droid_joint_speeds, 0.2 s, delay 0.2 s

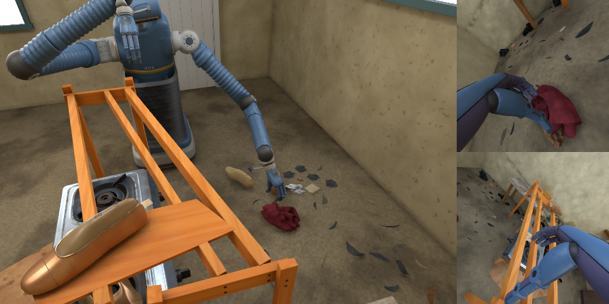R joints 130 29 -59 120 77 -116 82, 632 -29 909, 0 0 -100, 100 0 0, 116, tips 15 -27 139, 23 111 142, 6 111 142, -11 111 137. L joints 50 40 -23 80 24 -55 35, 853 532 162, -1 0 -100, -95 -31 1, 65, tips 15 -1 143, 23 -81 142, 6 -81 142, -10 -83 137. Torso joints 12. Camera 1880 34 1290, -78 20 -60, 26 97 -2

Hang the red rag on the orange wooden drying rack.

[0.00, 0.00, 0.00, 0.00, 0.00, 0.00, 0.00, 0.00, 0.000, 0.000, 0.000, 0.000, 0.000, 0.000, 0.000, 0.000, 0.000, 0.000, 0.000, 0.000, -0.02, -0.15, -0.03, -0.26, -0.12, 0.23, 0.00, 0.44, 0.000, 0.000, 0.000, 0.000, 0.000, 0.000, 0.000, 0.000, 0.000, 0.000, 0.000, 0.000, 0.000]
